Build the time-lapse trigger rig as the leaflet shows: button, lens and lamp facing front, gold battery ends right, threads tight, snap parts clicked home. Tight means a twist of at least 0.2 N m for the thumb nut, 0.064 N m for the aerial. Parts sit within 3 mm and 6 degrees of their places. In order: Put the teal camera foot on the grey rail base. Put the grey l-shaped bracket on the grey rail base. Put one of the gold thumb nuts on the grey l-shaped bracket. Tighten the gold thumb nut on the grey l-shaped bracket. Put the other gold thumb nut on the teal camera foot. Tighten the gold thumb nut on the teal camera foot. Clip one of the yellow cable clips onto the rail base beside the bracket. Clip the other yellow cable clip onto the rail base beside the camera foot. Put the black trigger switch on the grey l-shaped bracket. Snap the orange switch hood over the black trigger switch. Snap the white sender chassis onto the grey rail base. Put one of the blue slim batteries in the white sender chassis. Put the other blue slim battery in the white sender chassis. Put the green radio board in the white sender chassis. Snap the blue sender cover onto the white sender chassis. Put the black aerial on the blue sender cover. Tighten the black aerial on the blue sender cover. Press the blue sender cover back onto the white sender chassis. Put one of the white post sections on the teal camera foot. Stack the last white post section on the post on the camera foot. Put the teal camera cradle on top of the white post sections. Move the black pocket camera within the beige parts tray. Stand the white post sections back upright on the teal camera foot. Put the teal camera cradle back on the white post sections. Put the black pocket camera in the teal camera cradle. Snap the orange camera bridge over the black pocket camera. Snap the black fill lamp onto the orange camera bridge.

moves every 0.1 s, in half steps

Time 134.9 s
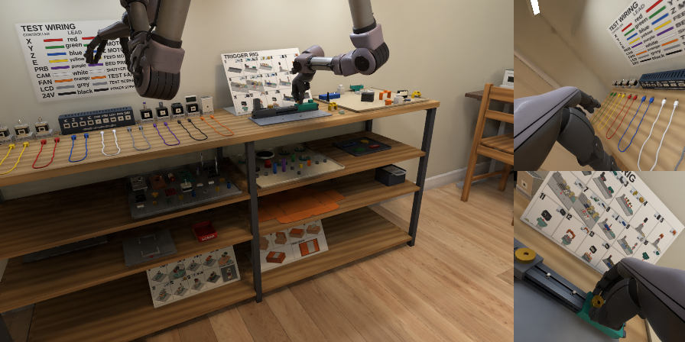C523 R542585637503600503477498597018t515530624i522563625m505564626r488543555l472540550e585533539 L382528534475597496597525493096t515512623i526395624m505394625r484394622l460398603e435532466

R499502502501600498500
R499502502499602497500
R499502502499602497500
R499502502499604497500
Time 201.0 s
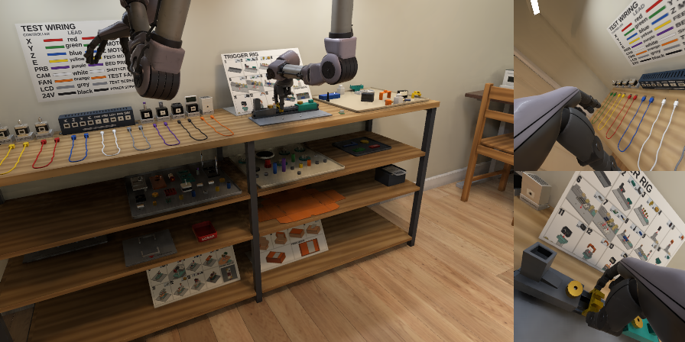C523 R520588628504600503482497598021t516521624i523570625m505545563r488543556l472540551e560538530 L382528534475597496597525493096t515512623i526395624m505394625r484394622l460398603e435532466

R500520500
R500516500
R500510500
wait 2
R499504497
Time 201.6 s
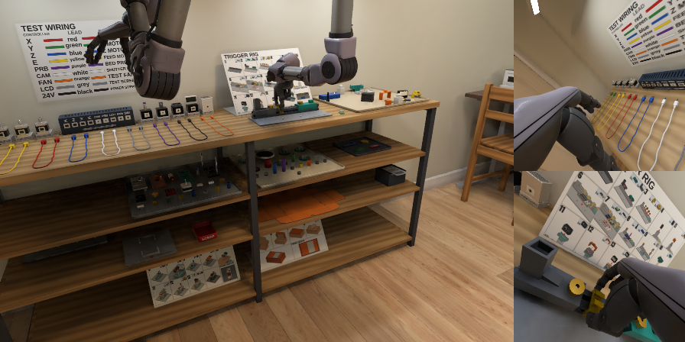C523 R520590628503600504482497598022t515520624i522569625m505545563r488543556l472540551e560538530 L382528534475597496597525493096t515512623i526395624m505394625r484394622l460398603e435532466

R499500497
R499500497
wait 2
Rt502515497i499485496
R500502500t500499500i500499500
Ri500501500
hold
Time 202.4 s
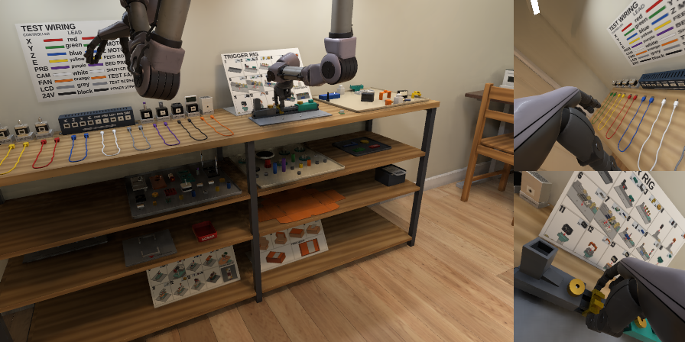C523 R520590628503600503482497598025t515519624i523571626m505545563r488543556l472540551e560538530 L382528534475597496597525493096t515512623i526395624m505394625r484394622l460398603e435532466

Rt501500500
R500498500t500499500i500501500
R500482500t500495500i500504500m500500501r500500501
R501462498t500492500i501509500m500499505r500498505l500499504
R507446500500492500500i501510500m500498507r500497506l501497505
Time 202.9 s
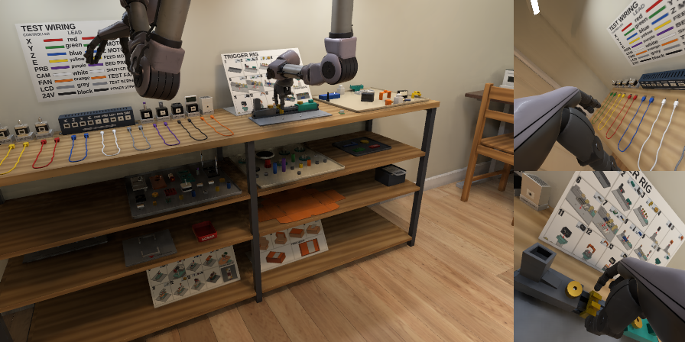C523 R521586628504600503482497598031t515514624i523576626m505544564r488542557l472540552e560538530 L382528534475597496597525493096t515512623i526395624m505394625r484394622l460398603e435532466

R515446503500484500500i501506500m500499507r500498507l501498506
R524464506498474499500t500499500m500500506r500499505l500499505
R529484507497468501500m500501504r500500504
R533492507497464501500l500500502
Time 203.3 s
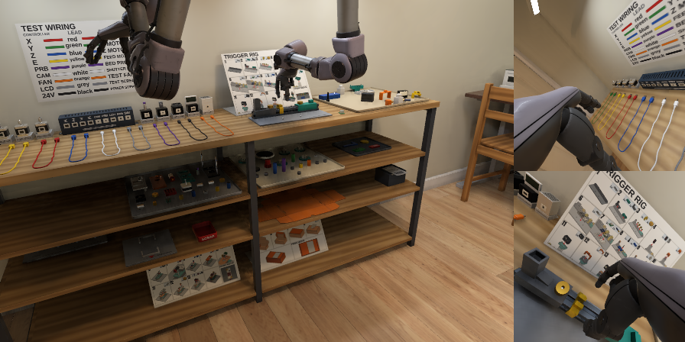C523 R525578629503600503465498594037t515511624i524582626m505543573r489540565l473538558e571537533 L382528534475597496597525493096t515512623i526395624m505394625r484394622l460398603e435532466

R532494506497464501500m500500501
R532494506497464501500m500500501
R532494506497464501500
R533494507497462501500
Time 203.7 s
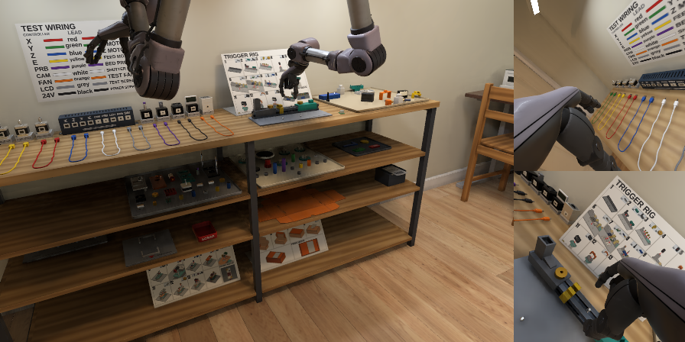C523 R532577630503600502441500581037t515511624i524582626m505544574r489540566l473538559e587532541 L382528534475597496597525493096t515512623i526395624m505394625r484394622l460398603e435532466

R532494506498464503500
R532492506498464503500
R533494507497464501500
R533494507497464501500
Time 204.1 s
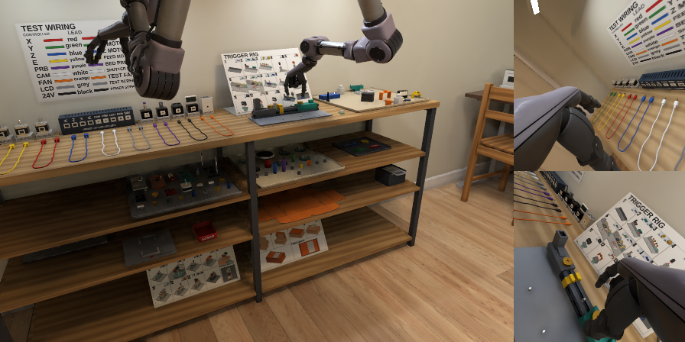C523 R538576631501600502424500565037t515511624i524582626m505544574r489540566l473538559e602523549 L382528534475597496597525493096t515512623i526395624m505394625r484394622l460398603e435532466

R532494506499464502500
R532494506499466502500
R529494507498468503500
R521496504497476501500
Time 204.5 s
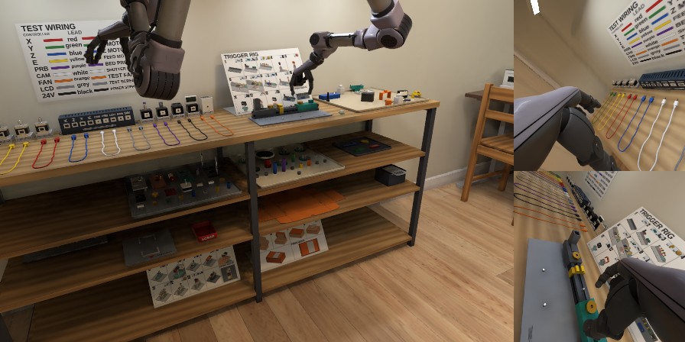C523 R544574633501600501410500543037t515511624i524582626m505544574r489540566l473538559e611513557 L382528534475597496597525493096t515512623i526395624m505394625r484394622l460398603e435532466

R514496504499484502500
R506498502499492502500
hold
hold
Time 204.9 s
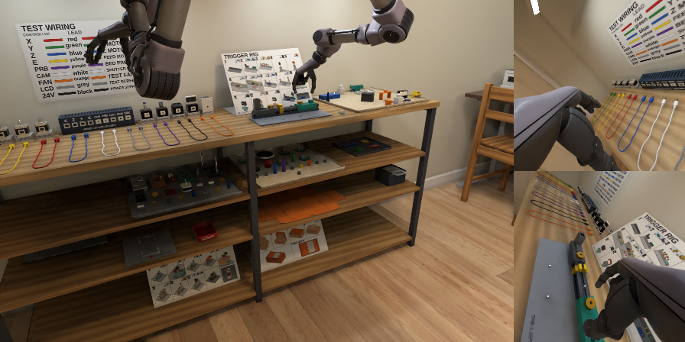C523 R547574633499600500406499533037t515511624i524582626m505544574r489540566l473538559e613510560 L382528534475597496597525493096t515512623i526395624m505394625r484394622l460398603e435532466

hold
hold
B500499500
B499496500
B497490500
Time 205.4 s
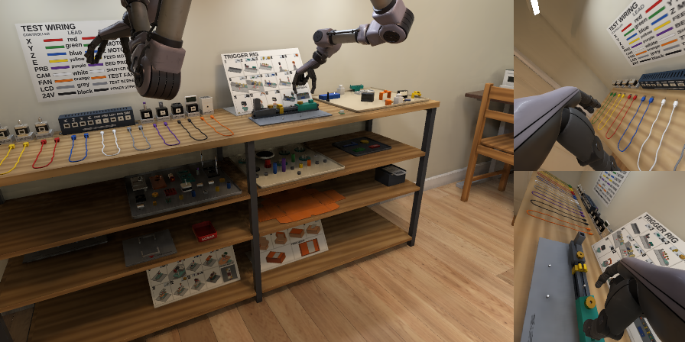C523 R548574634499600500406499533037t515511624i524582626m505544574r489540566l473538559e613510560 L383528534475597496597525493096t515512623i526395624m505394625r484394622l460398603e435532466

B495483500
B493475500
B491468500
B490462500
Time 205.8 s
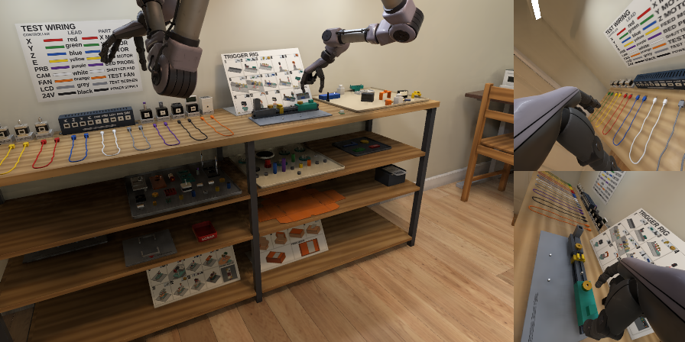C523 R559574638499600500406499533037t515511624i524582626m505544574r489540566l473538559e623510563 L394528538475597496597525493096t515512623i526395624m505394625r484394622l460398603e445532469

B488455500
B487451501
B485446501
B483440500
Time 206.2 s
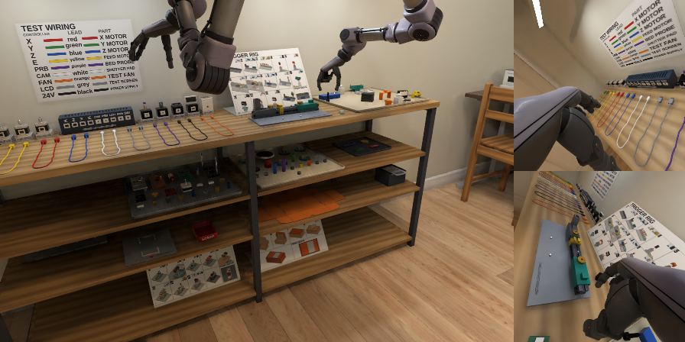C523 R579574645499600500406499533037t515511624i524582626m505544574r489540566l473538559e643510571 L415528546475597496597525493096t515512623i526395624m505394625r484394622l460398603e465532477

B482436500
B482434500
B482432501
B481431501
